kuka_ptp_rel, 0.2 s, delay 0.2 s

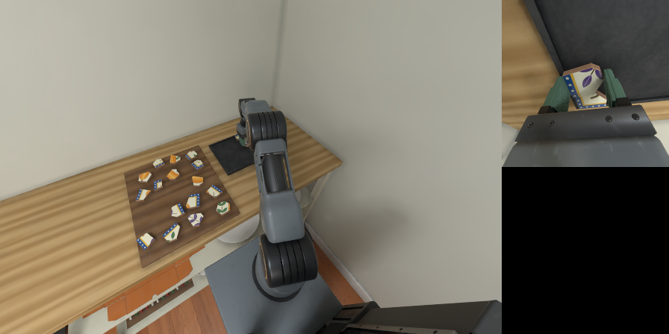R joints 21 52 64 0 63 -22, 609 -208 41, 0 0 -100, -3 100 0, 57. Torso joints 462. Base. Camera 7 127 646, 56 -33 -76, -51 -86 0

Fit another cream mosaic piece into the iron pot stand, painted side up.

PTP_REL {A1 -0.01, A2 0.59, A3 -0.10, A4 0.00, A5 -0.50, A6 0.01}
GRIP(52.8)
